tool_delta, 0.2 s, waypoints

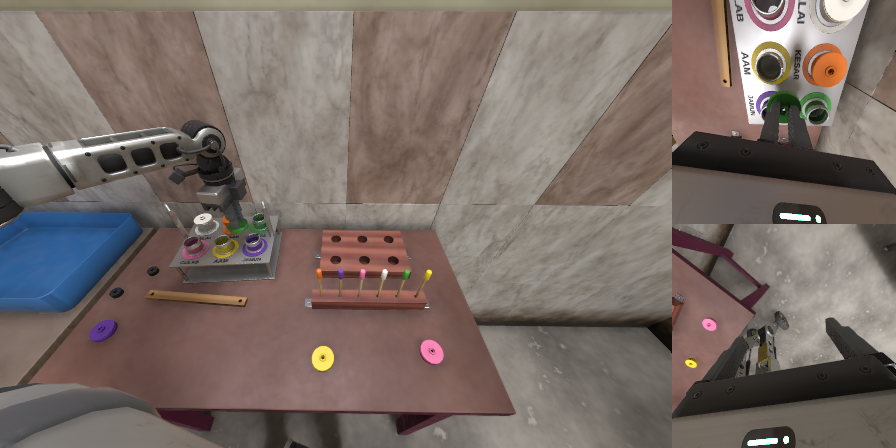R 449 290 26, 0 100 0, 81 0 -59, 110. L -254 383 427, 1 100 0, 14 0 99, 13. Base. Camera 1342, 0 68 73, 100 0 0

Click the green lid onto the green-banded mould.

R500500500 L505547499499501500493 B500500500
